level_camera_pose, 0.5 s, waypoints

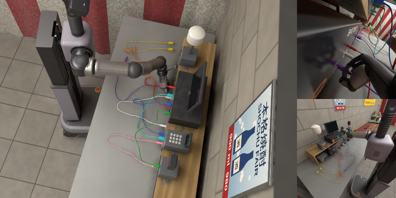R 256 1785 896, 44 89 -10, -22 0 -98, 1, tips 14 30 89, 15 48 91, 6 38 53, -9 37 47. Base. Camera 1816, 6 91 42, 100 -7 0
R564946474544589490478500402001t500500500i500500500m500500500r500500500 B500500500

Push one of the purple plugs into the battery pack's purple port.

R566946474544589491478500402000t505525482i507475478r500499501
